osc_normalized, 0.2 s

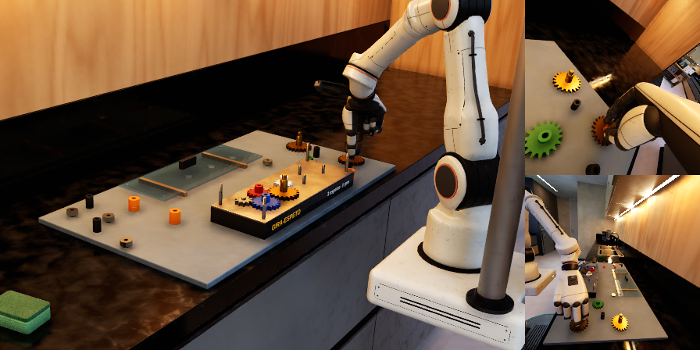R 510 -374 55, 0 -1 -100, 34 -94 1, 6, tips 21 52 176, 34 80 178, 8 80 178, -14 58 83, -30 58 75. Base. Camera -362 1471 736, 50 -79 -36, -83 -55 5

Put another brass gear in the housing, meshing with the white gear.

[-0.003, 0.024, 0.144, 0.000, 0.000, 0.000, 1.00, 0.000, 0.000, 0.000, 0.000, 0.000, 0.000, 0.000, 0.000, 0.000, -0.003, 0.002, -0.007, 0.000, 0.000, 0.000, 0.000, 0.000, 0.000]
